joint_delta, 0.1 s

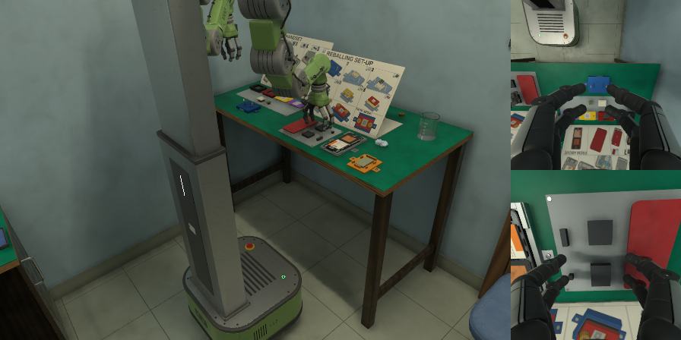R joints -27 8 25 56 145 108 82, 485 5 847, 1 -1 -100, 0 100 -1, 86, tips 19 -51 147, 18 51 147, -18 51 147, -18 -52 147. L joints 41 -33 91 60 106 164 -25, 351 430 1086, 0 -1 -100, 1 100 -1, 29, tips 18 23 146, 18 -23 146, -18 -22 146, -18 23 146. Torso joints 840. Base. Camera -579 -1045 1585, 47 69 -54, 79 -60 -8

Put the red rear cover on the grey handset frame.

R438549467466516474574501t500499500i500501500m500500500r500500500 L501499499501501500500501t500501500i500500500m500500500r500500500 B500500500
